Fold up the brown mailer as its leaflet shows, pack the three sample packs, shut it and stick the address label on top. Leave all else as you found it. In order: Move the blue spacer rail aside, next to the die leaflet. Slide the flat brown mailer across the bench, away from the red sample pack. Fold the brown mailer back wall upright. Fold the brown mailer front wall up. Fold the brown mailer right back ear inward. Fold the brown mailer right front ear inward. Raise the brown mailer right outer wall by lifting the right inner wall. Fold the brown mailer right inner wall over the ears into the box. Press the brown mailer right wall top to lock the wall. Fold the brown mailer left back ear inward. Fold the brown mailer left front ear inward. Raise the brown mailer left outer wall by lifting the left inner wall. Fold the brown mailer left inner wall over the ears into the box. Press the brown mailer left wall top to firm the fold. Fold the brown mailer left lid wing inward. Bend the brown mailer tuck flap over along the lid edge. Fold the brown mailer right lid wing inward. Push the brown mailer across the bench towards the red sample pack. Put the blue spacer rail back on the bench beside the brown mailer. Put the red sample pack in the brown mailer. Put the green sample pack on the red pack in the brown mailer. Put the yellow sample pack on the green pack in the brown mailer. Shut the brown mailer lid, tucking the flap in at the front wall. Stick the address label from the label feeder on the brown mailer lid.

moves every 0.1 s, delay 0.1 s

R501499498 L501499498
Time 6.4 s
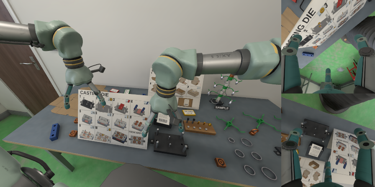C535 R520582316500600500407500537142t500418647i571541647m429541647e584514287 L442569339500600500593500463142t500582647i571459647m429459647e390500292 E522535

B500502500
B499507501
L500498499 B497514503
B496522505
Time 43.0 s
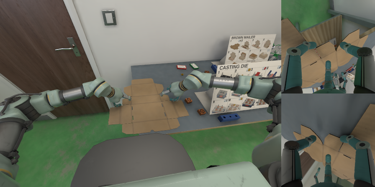C547 R547630367466586537472528408072t500456647i538523647m462522646e621559304 L471632357531587539461474588071t500544647i538478647m462478647e393576298 E492548

R489500508i503504501 L490498508e498496500 B491493500
R488500509i503503501 L489499509 B490492500
R488500510 L488499510 B490492500
R488500510 L488499510 B489492500
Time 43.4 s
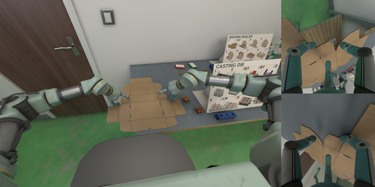C547 R544630370466587537472528408072t500456647i537523647m462522646e618559307 L468632360531587539461474588071t500544647i538478647m462478647e392574298 E492548

R487500511i504503500 L487499511 B489491500
R486500511 L486499512 B488491500
R486500512i504502500 L486498512 B488491500
R485500513 L486498513 B487490500
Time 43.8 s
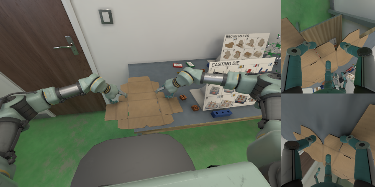C547 R540630374466587537472528408072t500456647i537523647m462522646e614560310 L464632364531587539461474588071t500544647i538478647m462478647e391574297 E492548

R484500513i505502501 L485498513 B487490500
R485500513 L486498513 B487490500
R485500514 L485498514 B487489500
R484500514 L484499514 B486489500
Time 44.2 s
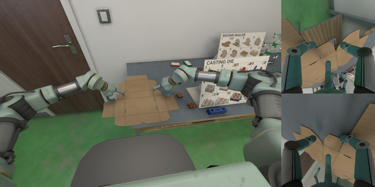C547 R535630379466587537472528408072t500456647i538522647m462522646e608561315 L459632369531587539461474588071t500544647i538478647m462478647e390573297 E492548

R484500514 L484499515 B486489500
R484500514 L484499514 B486489500
R484500514 L484499514 B486489500
R484500515 L485499514 B486489500
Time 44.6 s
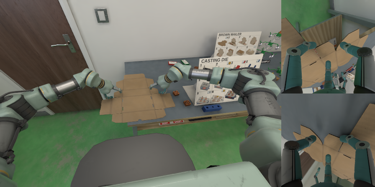C547 R530630384466587537472528408072t500456647i538522647m462522646e603561319 L454632375531587539461474588071t500544647i538478647m462478647e391573297 E492548

R484500515 L484498514 B486489500
R484500515 L484498514 B486489500
R485500514i505502501 L485498515 B486490500
R485500514 L485499514 B486490500
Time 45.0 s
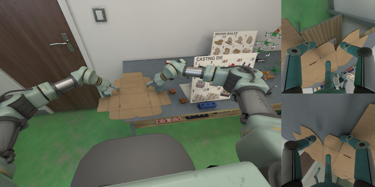C547 R524630389466587537472528408072t500456647i538522647m462522646e596562322 L448632380531587539461474588071t500544647i538478647m462478647e391572298 E492548

R485500514 L485499514 B486490500
R485500514i506502500 L484499513 B487489500
R485500513 L485499513 B487490500
R486500513 L486499513 B487490500
